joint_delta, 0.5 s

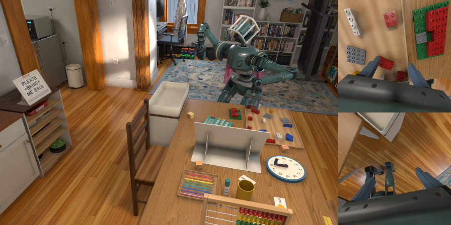R joints -7 129 31 122 -47 85 -136, 320 -266 1054, 0 0 -100, 0 -100 0, 110. L joints 113 87 -123 117 -94 81 46, 349 406 819, 0 0 -100, 28 -96 0, 78. Torso joints 300. Base. Camera 2004 1405 1768, -54 -68 -49, -79 61 1

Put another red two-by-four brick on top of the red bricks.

L495607523554466540340500
